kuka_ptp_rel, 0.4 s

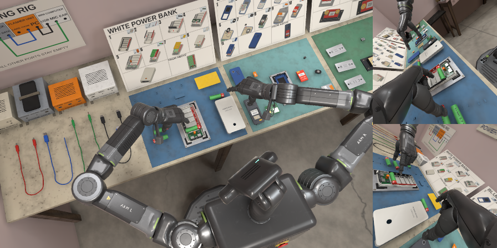R joints 126 64 -120 125 69 -31 35, 485 -160 100, 19 17 -97, 74 62 26, 60, tips 15 -4 125, 15 98 126, 6 44 74, -10 40 66, -21 39 60. L joints 106 48 -100 103 118 -55 -44, 470 117 56, 0 0 -100, -2 100 0, 61, tips 15 5 125, 15 -99 126, 7 -44 74, -10 -40 65, -21 -39 58. Torso joints 186. Base. Camera 55 209 1279, 32 -10 -94, -34 -94 -1

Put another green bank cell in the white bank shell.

R: PTP_REL {A1 -0.14, A2 -0.03, A3 -0.04, A4 -0.06, A5 -0.12, A6 0.09, A7 0.04}
R: GRIP(60.3)
L: PTP_REL {A1 -2.13, A2 3.97, A3 1.04, A4 -5.28, A5 2.74, A6 -4.11, A7 -9.00}
L: GRIP(60.7)
L: SET_little({little_x -0.2, little_y 0.1, little_z 1.0})
